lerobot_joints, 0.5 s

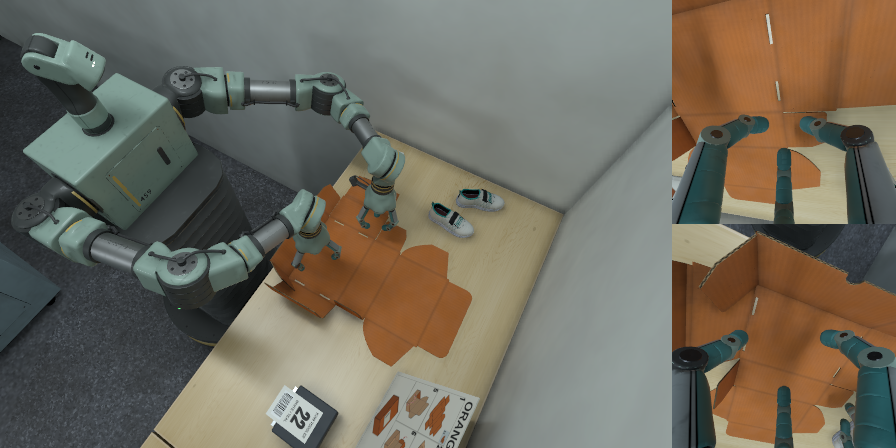R joints 95 -5 -105 76 126 -91 24, 488 105 115, -1 1 -100, 15 99 0, 91, tips 0 -53 147, 47 27 147, -46 27 147. L joints 75 44 -75 78 117 -103 -1, 578 291 86, 3 -16 -99, -42 89 -16, 41, tips 0 29 146, 24 -14 146, -24 -14 146. Torso joints 363. Base. Camera 803 -212 1111, -28 38 -88, 85 53 -4
{"right_j1.pos": 95.3, "right_j2.pos": -4.6, "right_j3.pos": -104.7, "right_j4.pos": 75.6, "right_j5.pos": 126.3, "right_j6.pos": -91.1, "right_j7.pos": 23.9, "right_grip.pos": 64, "right_thumb_x.pos": 0.0, "right_thumb_y.pos": -53.3, "right_thumb_z.pos": 146.9, "right_index_x.pos": 46.6, "right_index_y.pos": 26.8, "right_index_z.pos": 146.5, "right_middle_x.pos": -46.1, "right_middle_y.pos": 26.6, "right_middle_z.pos": 146.6, "left_j1.pos": 74.6, "left_j2.pos": 44.2, "left_j3.pos": -74.9, "left_j4.pos": 78.2, "left_j5.pos": 116.8, "left_j6.pos": -102.6, "left_j7.pos": -0.7, "left_grip.pos": 29, "left_thumb_x.pos": 0.0, "left_thumb_y.pos": 29.1, "left_thumb_z.pos": 146.3, "left_index_x.pos": 24.4, "left_index_y.pos": -14.0, "left_index_z.pos": 146.0, "left_middle_x.pos": -24.5, "left_middle_y.pos": -14.0, "left_middle_z.pos": 146.0, "t1.pos": 363.4, "forward.pos": 0.0, "left.pos": 0.0, "turn_left.pos": 0.0}

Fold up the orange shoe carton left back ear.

{"right_j1.pos": 86.2, "right_j2.pos": -5.7, "right_j3.pos": -107.3, "right_j4.pos": 72.5, "right_j5.pos": 116.3, "right_j6.pos": -85.5, "right_j7.pos": 21.6, "right_grip.pos": 64, "right_thumb_x.pos": 0.0, "right_thumb_y.pos": -52.7, "right_thumb_z.pos": 146.8, "right_index_x.pos": 47.0, "right_index_y.pos": 27.2, "right_index_z.pos": 146.5, "right_middle_x.pos": -45.9, "right_middle_y.pos": 26.6, "right_middle_z.pos": 146.4, "left_j1.pos": 62.8, "left_j2.pos": 44.4, "left_j3.pos": -59.0, "left_j4.pos": 55.9, "left_j5.pos": 122.1, "left_j6.pos": -89.9, "left_j7.pos": -41.8, "left_grip.pos": 31, "left_thumb_x.pos": 0.0, "left_thumb_y.pos": 29.9, "left_thumb_z.pos": 146.4, "left_index_x.pos": 26.4, "left_index_y.pos": -15.1, "left_index_z.pos": 146.4, "left_middle_x.pos": -26.4, "left_middle_y.pos": -15.0, "left_middle_z.pos": 146.3, "t1.pos": 363.4, "forward.pos": 0.0, "left.pos": 0.0, "turn_left.pos": 0.0}
